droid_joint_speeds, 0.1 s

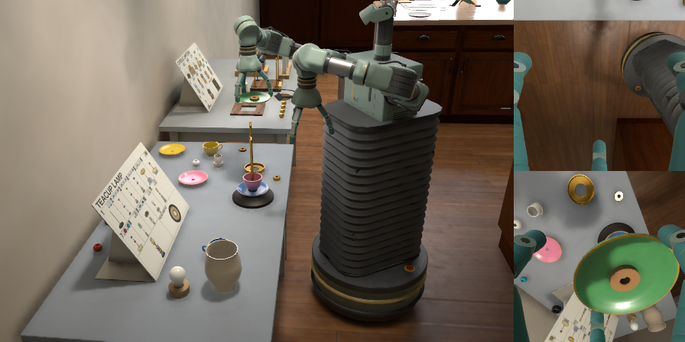R joints 111 16 -81 66 -126 137 93, 556 -80 1101, 0 7 -100, 0 100 7, 128, tips 0 -69 148, 66 34 146, -65 34 147. L joints 122 42 -102 89 -110 124 -86, 503 259 1071, 0 0 -100, 0 -100 0, 142, tips 0 82 147, 71 -41 147, -71 -41 147. Torso joints 278. Base. Camera 1226 1562 1704, -34 -82 -47, -92 40 -3

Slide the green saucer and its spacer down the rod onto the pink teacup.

[0.00, 0.00, 0.00, 0.00, 0.00, 0.00, 0.00, 0.20, 0.000, 0.000, 0.000, 0.000, 0.000, 0.000, 0.000, 0.000, 0.000, 0.00, 0.00, 0.00, 0.00, 0.00, 0.00, 0.00, 0.00, 0.000, 0.000, 0.000, 0.000, 0.000, 0.000, 0.000, 0.000, 0.000, 0.000, 0.021, 0.040, 0.00]
